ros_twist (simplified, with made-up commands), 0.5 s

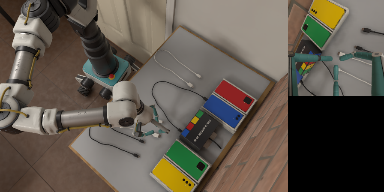R 622 -310 37, 44 0 -90, -90 4 -44, 24, tips 0 -18 167, 16 10 168, -16 9 167. Camera 718 -477 955, -24 28 -93, 85 52 -6

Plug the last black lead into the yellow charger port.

twist: {linear: {x: -0.093, y: -0.092, z: -0.004}, angular: {x: 0.03, y: 0.07, z: 0.16}}
gripper: {position: 0.024}
thumb: {thumb_x: 0.000, thumb_y: 0.000, thumb_z: 0.000}
index: {index_x: 0.000, index_y: 0.000, index_z: 0.000}
middle: {middle_x: 0.000, middle_y: 0.000, middle_z: 0.000}
